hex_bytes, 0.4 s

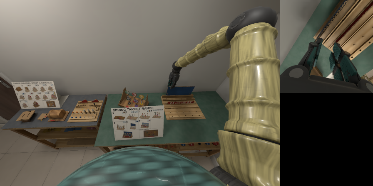R 326 639 736, 0 100 0, 42 0 -91, 30. Base. Camera 1666, 0 71 70, 100 0 0

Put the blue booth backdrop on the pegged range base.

C808A77EE814803B18BB6800800800
